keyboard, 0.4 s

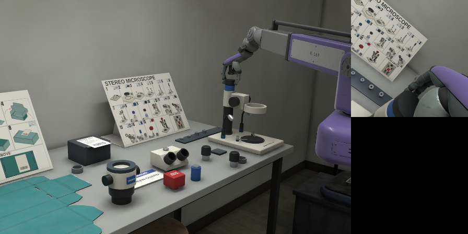R 249 265 1724, 0 100 -1, -73 1 69, 43, tips 14 18 122, 24 76 123, 7 75 123, -9 31 79, -18 32 70. Base. Camera 530, 1 24 97, 100 -3 0

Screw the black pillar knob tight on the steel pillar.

> e51 x18 thumb 2 13 -3 index -1 -9 -1 middle 0 -9 -2 ring 0 -1 -5 little 1 -2 -6
